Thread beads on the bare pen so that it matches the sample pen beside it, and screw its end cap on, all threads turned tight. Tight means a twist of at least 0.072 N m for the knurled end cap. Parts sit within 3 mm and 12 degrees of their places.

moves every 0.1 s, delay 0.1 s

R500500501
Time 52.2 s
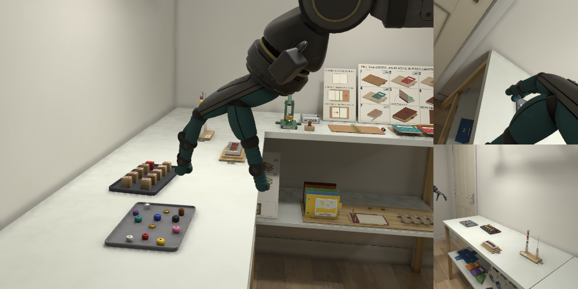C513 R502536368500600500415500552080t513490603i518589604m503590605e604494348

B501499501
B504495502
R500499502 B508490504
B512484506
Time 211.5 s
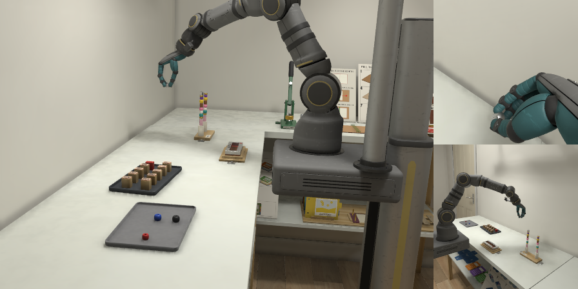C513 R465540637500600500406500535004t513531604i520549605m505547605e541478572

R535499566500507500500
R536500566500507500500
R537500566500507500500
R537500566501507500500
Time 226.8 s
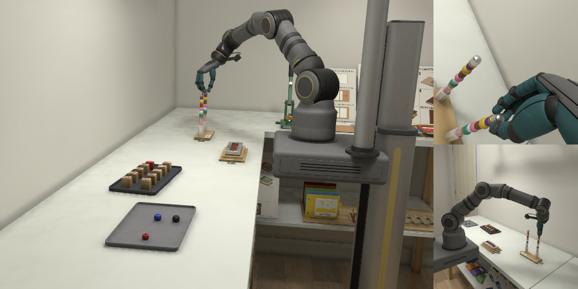C513 R491550688500600500407500464007t512528605i521547605m506548605e548489631

R501499495499528500500t501506498i499497499m500499499
R501500496500546500500t501512497i498495499m500498499
R500500497500559500500t501513496i498494499m500498498
R500500498500567500500t501511497m499496498
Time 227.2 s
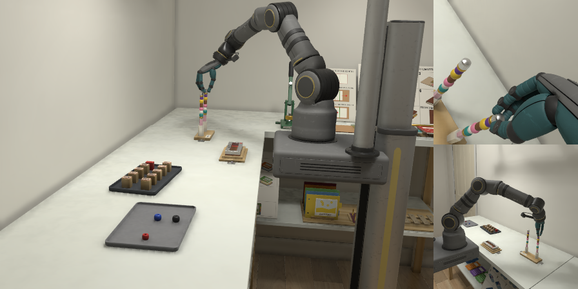C513 R491550687500600500400500502005t512530604i520547606m506549605e551481622

R500500499500569500500t502511496i499493497m499495497
R499500499500569500500t503512496m499494497
R498500500500568500500t503513495i498493497m500494497
R497500501501568501500e458510452
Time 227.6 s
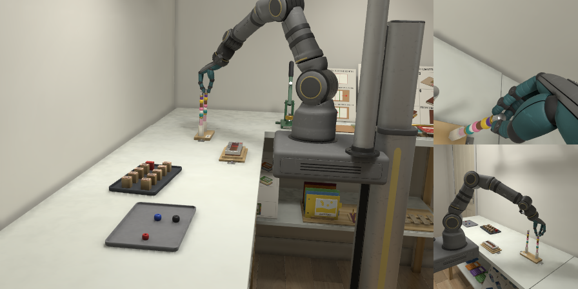C513 R491551686501600498435503576004t511531604i520547605m505548605e550476608

R497500502501568501500i498493498
R497498502502569500500
R496497502503571499500
R496497501503572498500
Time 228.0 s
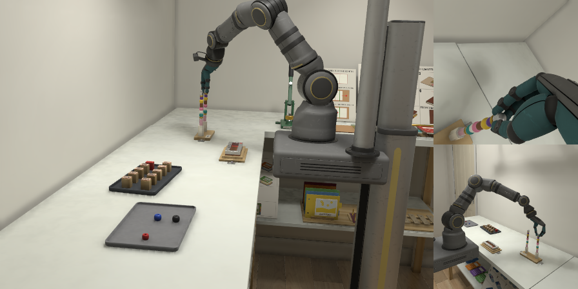C513 R491551687499600497496503600004t511531604i520546606m505548604e532485595

R496498500503562498500
R498499499502541498500
hold
hold
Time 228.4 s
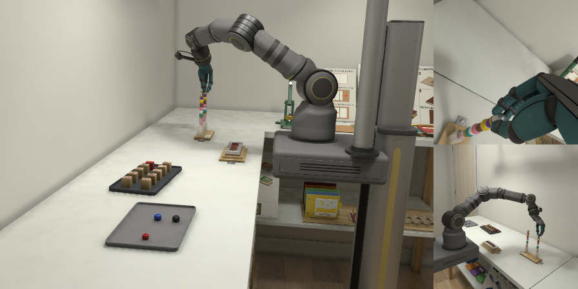C513 R490550687500600500548500588004t511531604i520547606m505548605e520498595

R500499500t503509498i499495498m500496499
hold
hold
Rt501505499i499497499m500498499
R501500500500496500500t500501499i499500500m500500499
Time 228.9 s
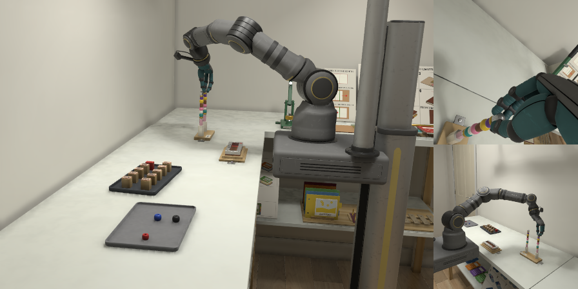C513 R490550687500600500549500587005t512530605i521547606m506549605e520499595

R501500500500477500500t500499499i500501500m500501499
R502500500500454500500t500499500i500502500m500502500
R502500500500437500500t500498500i500502500m500502500
R502501499500429500500t500498500i500503500m500503500
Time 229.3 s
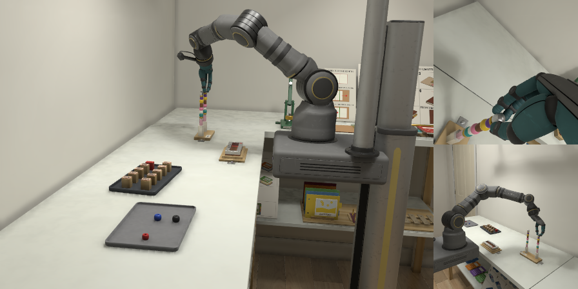C513 R490550687500600499513501599009t512528604i521549606m506551605e527490593

R502502500500428501500t500496500i500506500m500504500
R500499500501429501500t501497500m500503500
R500495501502430502500t501498500i499503499
R499492501503431502500
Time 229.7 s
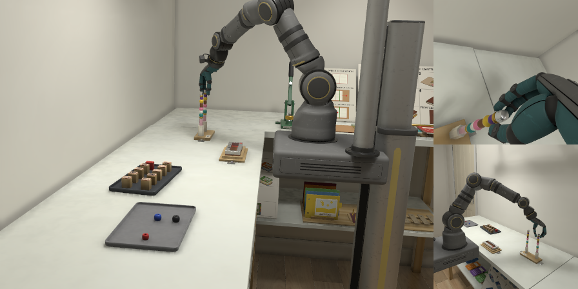C513 R491552687502600497440503580016t512525604i521554606m506554605e546477606

R499492502502429503500
R498494502501427503500
R498496502500425503500e496527550
R499497502499424503500t500501500i500501500
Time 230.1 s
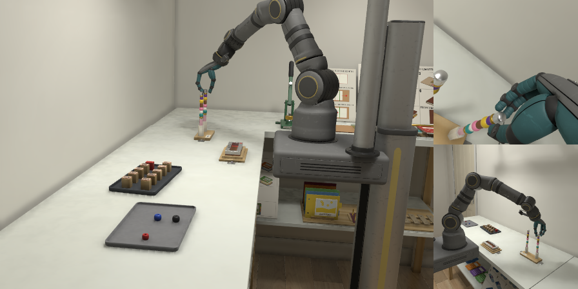C513 R491551687503600500401502515017t512525604i520554605m506554605e551480620

R500499501499438503500t500505500i500497500m500496500
R501500501499461502500
Rt500505500m500496500
R501500500499495500500t500504500i500496500m500495500
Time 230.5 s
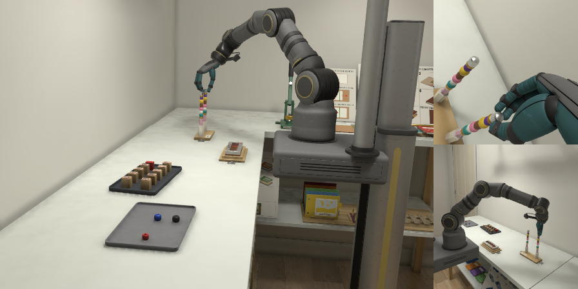C513 R491550687500600501407500462009t512529604i520552605m506551605e549489631

R501500499499504500500t500504500
R501499497499513500500t500499500i500501500m500495500
R501499497500528500500t501504499i500499500m500499500
R500500497500546500500t501510497i499497499m499498498
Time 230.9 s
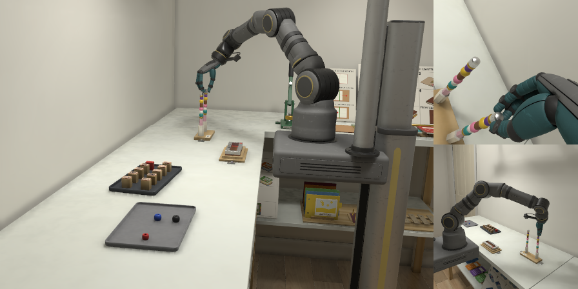C513 R491550687500600500402500478007t512529605i520551605m506548606e550486629

R500500498500559500500t501512496i499496499m499498498
R500500498500567500500i499495498m499497498
R500500499500569500500t503510496i499493497m500496498
R499500499500568500500t503510496i499492497
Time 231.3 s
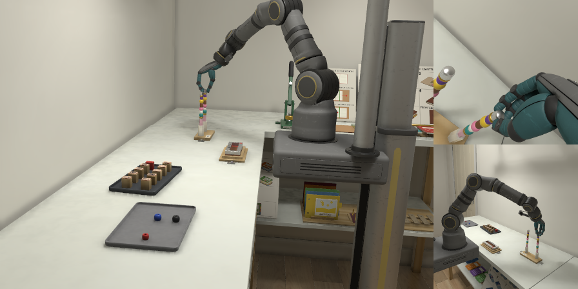C513 R491551686501600499408502539003t511533604i520552605m505546604e552477615

R498500500500567501500
R497500501501566501500e461508454
R497499501502567501500
R496497502502569500500
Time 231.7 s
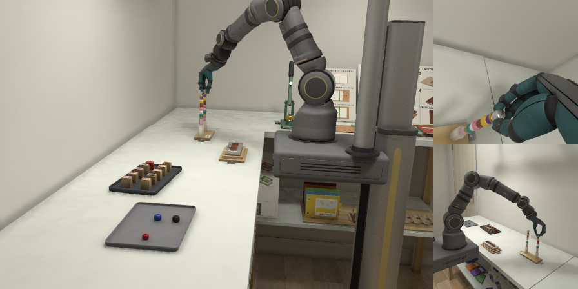C513 R491551686500600497457503590001t511533603i521551605m505545603e543478602

R496496502503570499500
R496495502503571498500
R497496501503563498500
R498498500502544498500t505510497i498492498m500499500
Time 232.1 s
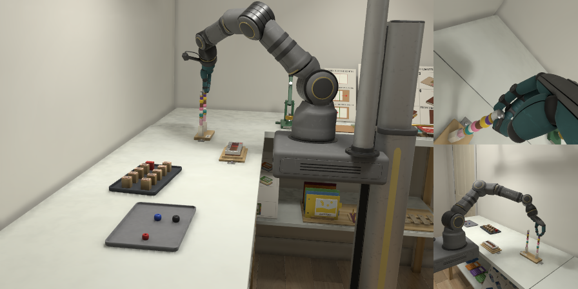C513 R490550687499600499531502595001t511533603i521551605m505545603e524493594

hold
hold
Ri498490496
hold
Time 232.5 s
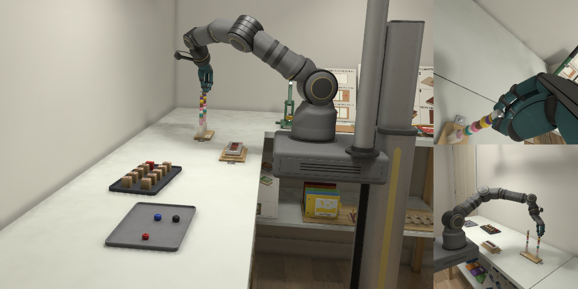C513 R490550687500600500549500587002t512534604i521552605m505545604e520498596

hold
R500499501t502506498i498494498
R500499502500496500500t500501500i500499500m500499500
R501499502500476500500t500499500i500501500m500501500
R501500501500454500500t500499500i500502500m500502500
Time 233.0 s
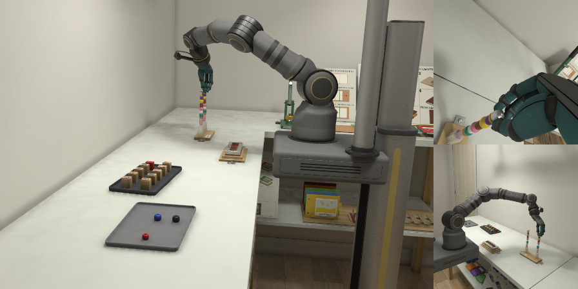C513 R490550687500600500544500590004t511532604i521552605m505545604e521497595

R502501500500437500500t501499500i500502500m500503500
R502502500500429501500t500498499i500503500m500504500
R501501500501429501500t500494500i500504500m500508501
R501499500501431501500t501493500m500507501
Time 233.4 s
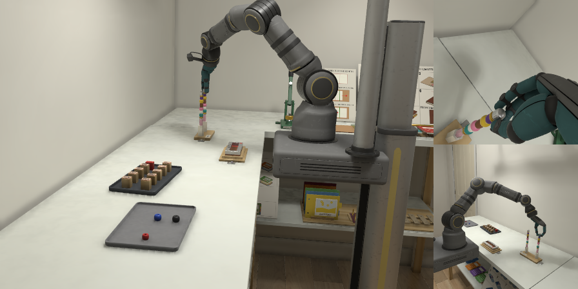C513 R491552687501600497474503597010t512529604i521556605m505549604e538481599

R500495500502432501500t501495501i499500500
R500493501502432502500i499498500
R499493502502430502500
R498494502501428503500
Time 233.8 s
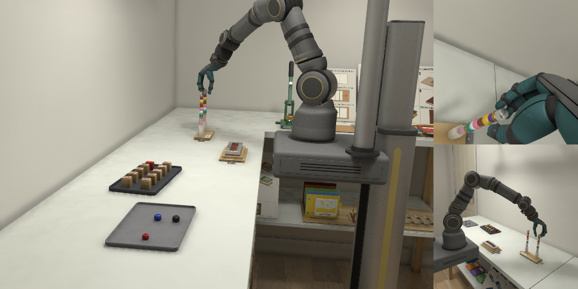C513 R491551687503600499416503554018t513524605i520555605m505554605e552476613

R498496502500426503500
R498498502499424503500
R500499502498436503500
R502500501498458502500
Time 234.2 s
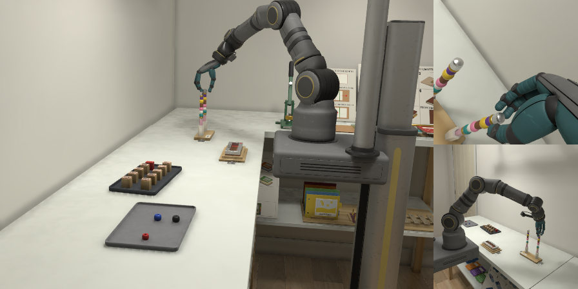C513 R490550688501600501403501477017t513524605i520555605m505554605e551486629

hold
R501500499
hold
hold
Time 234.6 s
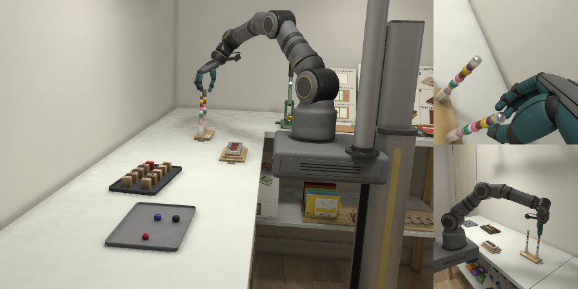C513 R491550688500600500408500460017t513524605i520555605m505554605e550490633

hold
R499500500t500506500i500495500m500496500
R498500501500501500500
Rt500506500i500495500m500496500
R498500500500503500500t500505500i500495500m500496500
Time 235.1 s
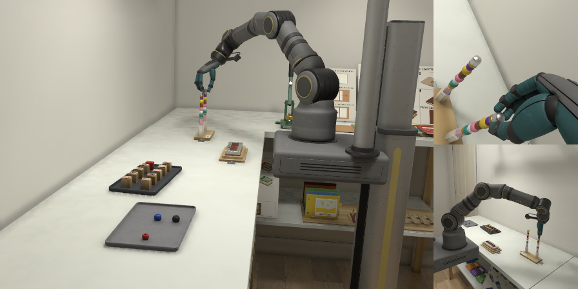C513 R490550688500600500408500461009t513529605i520551606m505551605e550490633

R500500497500509500500t500501500i500499500m500496501
R502500494500518499500t500504499i500498500m500499500
R502500494500535499500t501509496i499496498m500498498
R501500495500551500500t501514495i499494498m500496497
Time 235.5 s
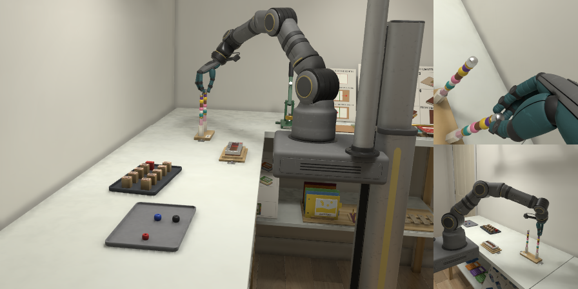C513 R491550687500600500403500477007t512530605i520550606m505550606e551485629

R500500497500563500500t501510497i499495498m500496498
R500500498500568500500t502510497i499495498m500495498
R500500499500569500500t503511497i499495498e495482453
R499500500501567500500t503512496i498494498m499494497
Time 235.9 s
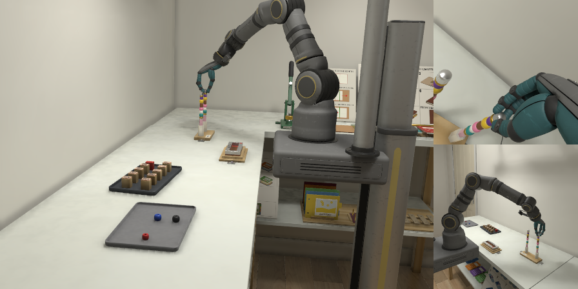C513 R491551686502600499411502546004t511532604i520549605m506550605e553476614

R498500500501565501500
R497500501501564501500
R497499502502566500500t504512496i499494498
R497498502502568499500
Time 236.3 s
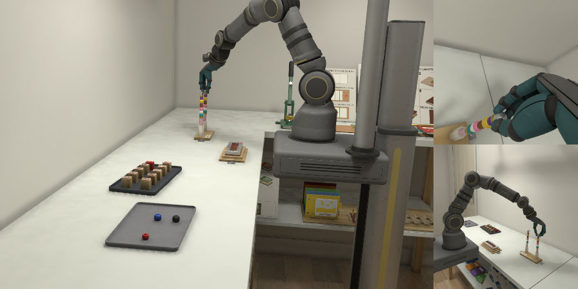C513 R491551686500600497472503596004t512532604i520549605m504549604e542478602

R496497502503570499500
R496497502503571499500
R497498501503558498500
R498499499502537498500
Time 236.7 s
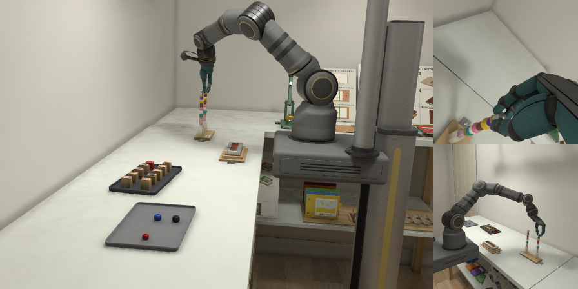C513 R490551687499600499536501593004t512532604i520549605m504549604e524493596

hold
hold
hold
hold
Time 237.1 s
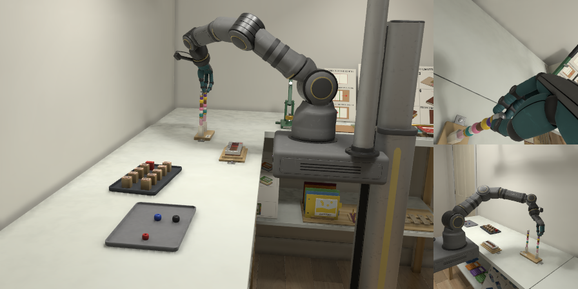C513 R490551687500600500549500587004t513532604i520549605m504549604e521497596

Rm500495498
R501499501t501505498i499497499m500498499
R501499501500495500500t500499500i500501500m500501500
R502499501500476500500
R502500501500454500500t500499500i500502500m500502500
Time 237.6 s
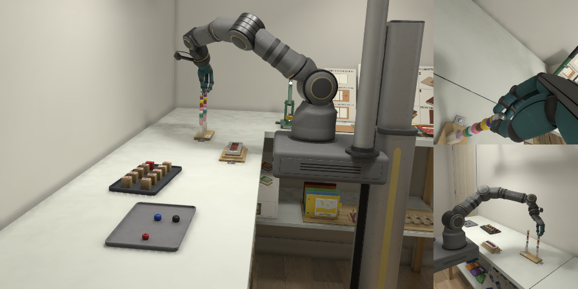C513 R490550687500600500543500590007t512530605i520550605m504550605e523495596

R502501500499437500500t500498500i500502500m500502500
R502502499499429500500t500497500i500503500m500503500
R501501499500429501500t500497500i500503500m500504500
R500498500501431501500t500497500m500502500
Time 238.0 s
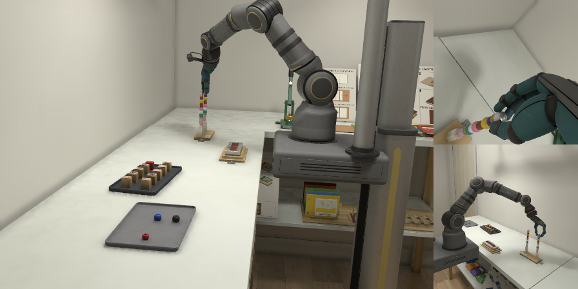C513 R491552687501600497465503594014t512527605i520553605m504554605e539480600

R500495500502433502500t500497500i500501500m501500500
R500493501503434502500
R500494502502432502500
R499495502501429503500t501499500m500500501
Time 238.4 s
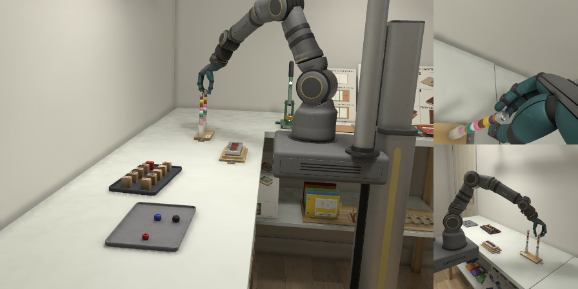C513 R491551687503600500416503555016t512525605i520554605m505554605e553476613

R498497502500426503500
R498497502499424503500e490537553
R499498502499435502500t500505500i500495500m500495500
R500499501499457502500
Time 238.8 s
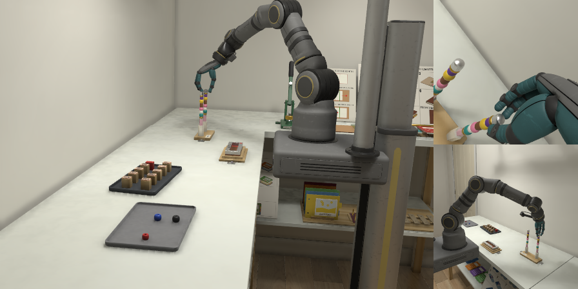C513 R490550687501600501402502479015t513525605i520553605m505553606e551485628

R501500500t500505500i500494500m500494500
Rt500505500i500494500m500494500
R501500499499502500500t500501500i500494500m500494500
R501500498499511500500t500504499i499498499m500498499
